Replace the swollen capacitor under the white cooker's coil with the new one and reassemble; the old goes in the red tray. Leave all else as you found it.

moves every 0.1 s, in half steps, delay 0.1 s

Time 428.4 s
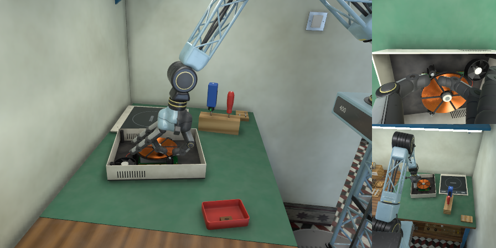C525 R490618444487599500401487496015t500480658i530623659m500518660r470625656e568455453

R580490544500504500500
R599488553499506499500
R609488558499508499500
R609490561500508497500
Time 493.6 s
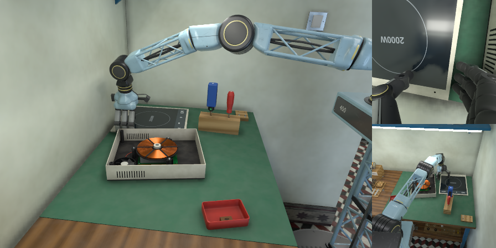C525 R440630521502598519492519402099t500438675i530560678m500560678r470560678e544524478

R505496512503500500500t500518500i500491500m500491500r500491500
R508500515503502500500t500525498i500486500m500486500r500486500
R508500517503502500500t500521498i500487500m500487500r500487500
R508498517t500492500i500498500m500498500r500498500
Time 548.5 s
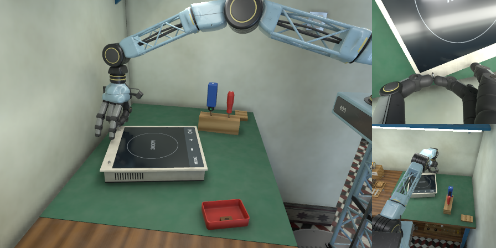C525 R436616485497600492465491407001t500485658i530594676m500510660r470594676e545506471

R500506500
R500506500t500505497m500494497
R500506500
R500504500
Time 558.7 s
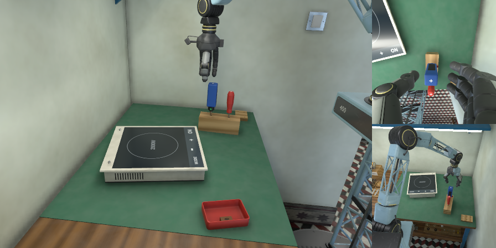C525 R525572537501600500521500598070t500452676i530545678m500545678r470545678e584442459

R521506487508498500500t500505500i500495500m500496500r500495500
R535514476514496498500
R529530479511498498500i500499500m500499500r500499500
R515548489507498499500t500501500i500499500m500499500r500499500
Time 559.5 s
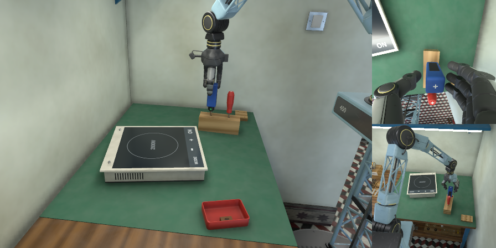C525 R531594533502600508519491598059t500458676i530540678m500540678r470540678e579446458

R500560500t500504500i500498500m500498500r500498500
R500540497t500501500i500499500m500499500r500499500
R501520499m500499500
hold
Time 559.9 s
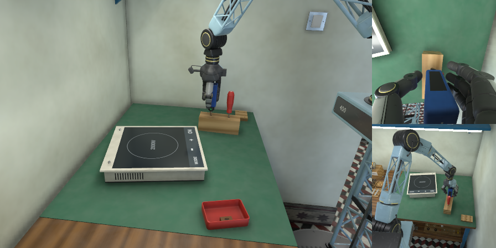C525 R531603533502600508519491598056t500460676i530539678m500539678r470539678e575451460

hold
hold
R500500500t500502500i500498500m500498500r500498500
Rt500505500i500495500m500495500r500495500
Rt500509500i500492500m500492500r500491500
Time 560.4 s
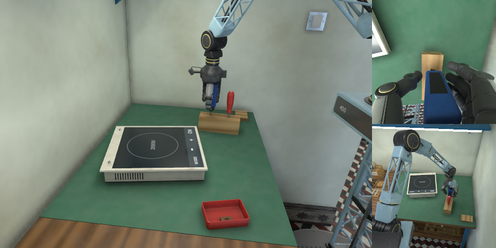C525 R531604533502600509519491598053t500461676i530537678m500537678r470537678e575451461

Rt500511500i500489500m500489500r500489500
Rt500512500i500488500m500488500r500488500
Rt500511500i500489500m500488500r500489500
Rt500510497i500498499m500496499r500496499
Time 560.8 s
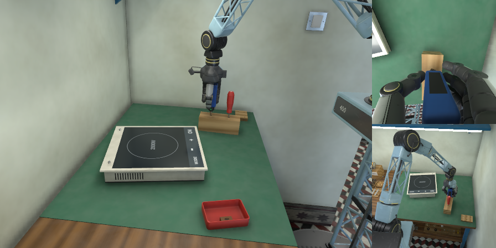C525 R531603533501600509519491598038t500468677i530524678m500529679r470528679e575451461

Rt500521492i500496497m500491496r500491496
Rt500529487i500492496m500486494r500486494
Rm500484494
Rt500528489i500492498m500479494r500480494
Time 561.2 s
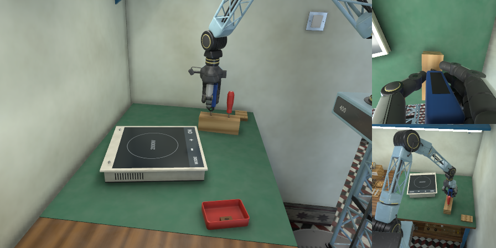C525 R531604533502600509519491598036t500472675i530516674m500531678r470530678e575451461

Rm500478494
hold
R500492500
R500470500
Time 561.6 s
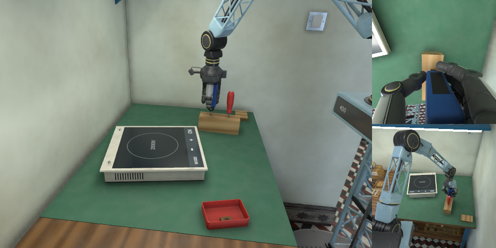C525 R531603533502600509519491598036t500472675i530513674m500531678r470529678e575451460

R501440501
R501414501
R500402503
R496414514
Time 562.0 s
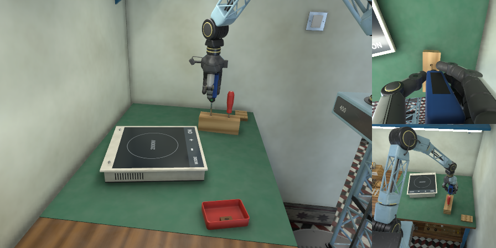C525 R531587533501600509519491598036t500472675i530513674m500531678r470529678e582443456

R493436531499496499500
R488466562499492499500
R484488590500490500500
R480498609500488500500
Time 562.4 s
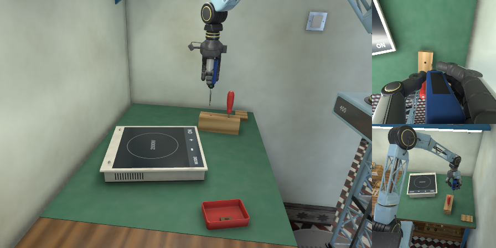C525 R529578546501600508514492599036t500472675i530513674m500531678r470529678e583444462

R477498615500486500500
R476498616500486500500
R473500613501486501500
R460500596501484501500
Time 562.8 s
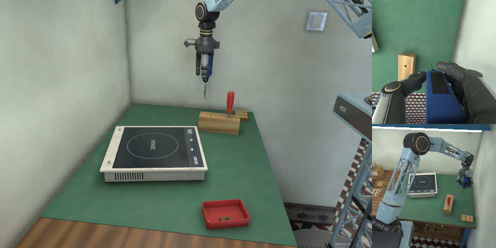C525 R523578571501600508504492600036t500472675i530513674m500531678r470529678e578456479

R444498569501484501500
R422498521501482501500
R408498481501482501500
R402496448501484501500
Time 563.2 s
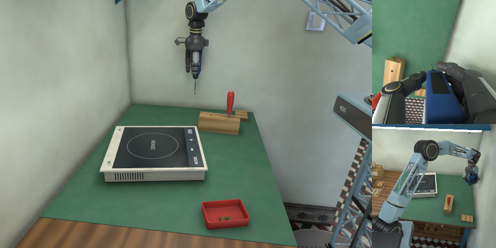C525 R505578576499600508489492599036t500472675i530513674m500531678r470530678e572467486

R405496430501486501500
R409498423501486501500
R409496423501486501500e463520458
R408498424500488500500
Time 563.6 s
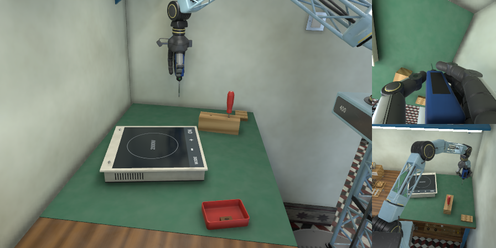C525 R484578560498600508479492597036t500472675i530513674m500531678r470529678e565471478

R408500424500488500500
R409498426501486501500
R410496425501486501500
R411498419500486500500
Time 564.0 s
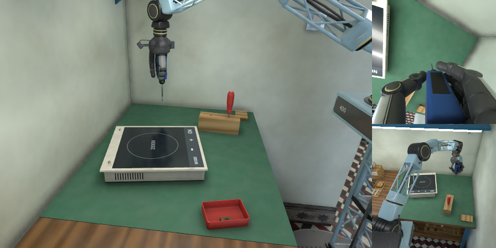C525 R464578543497600508469491595036t500472675i530513674m500531678r470529678e557479472

R417500414500486500500
R427500410500486500500
R434500403499486501500
R443502398499486501500
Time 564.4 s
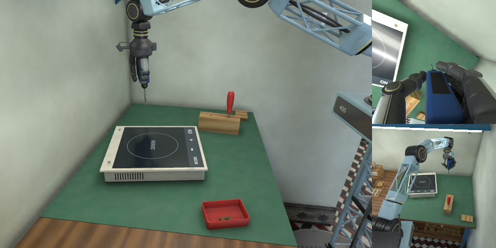C525 R450579526497600508460492591036t500472675i530513674m500531678r470529678e551486465

R453504391500486500500
R462502386501486501500
R468502389501486501500
R473502401500488500500
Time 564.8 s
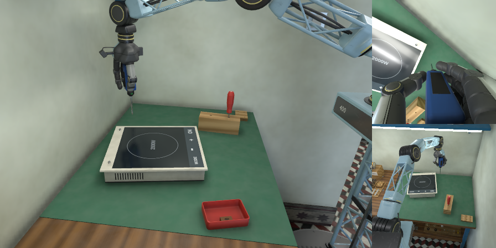C525 R441580502496600508451491587036t500472675i530513674m500531678r470529678e548486452

R476504414499490501500
R484502434499492501500
R488498454
R494498478499498499500
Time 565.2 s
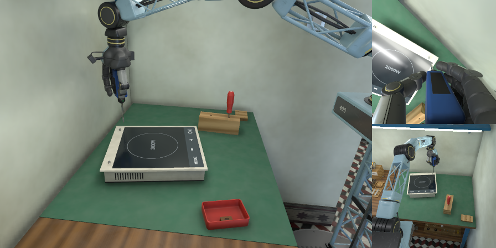C525 R436581487495600507446491584036t500472675i530513674m500531678r470529678e547486445

hold
hold
hold
hold
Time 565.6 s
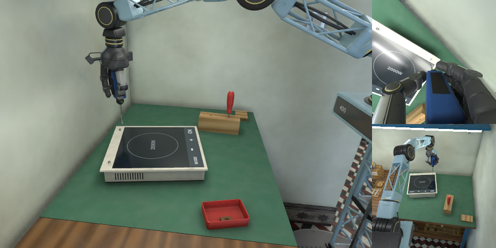C525 R436581486496600507445492583036t500472675i530513674m500531678r470529678e546486445

hold
R495500491503500503500
R488504484504498504500
R491504484
R497504497
